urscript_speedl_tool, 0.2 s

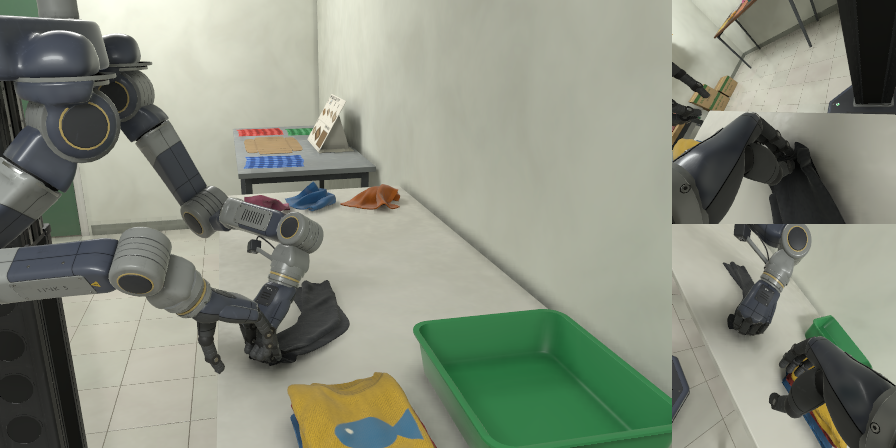R -160 460 772, 7 100 6, 74 -9 67, 41, tips 15 19 124, 21 75 125, 4 75 125, -12 76 122, -27 78 110. L -144 561 949, 4 100 4, 61 -6 79, 1, tips 14 -34 125, 21 -51 125, 4 -49 126, -12 -47 122, -27 -49 109. Base. Camera 1377, 0 31 95, 100 1 0

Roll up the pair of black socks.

speedl(in_tool([0.000, 0.000, 0.000, 0.00, 0.00, 0.00]), a=5) # right
rq_move(144) # right
set_thumb([0.000, 0.000, 0.000]) # right
set_index([0.000, 0.000, 0.000]) # right
set_middle([0.000, 0.000, 0.000]) # right
set_ring([0.000, 0.000, 0.000]) # right
set_little([0.000, 0.000, 0.000]) # right
speedl(in_tool([-0.004, 0.015, -0.030, 0.12, -0.01, 0.00]), a=5) # left
rq_move(255) # left
set_thumb([0.000, 0.000, 0.000]) # left
set_index([0.000, 0.000, 0.000]) # left
set_middle([0.000, 0.000, 0.000]) # left
set_ring([0.000, 0.000, 0.000]) # left
set_little([0.000, 0.000, 0.000]) # left
set_base([0.000, 0.000, 0.00])
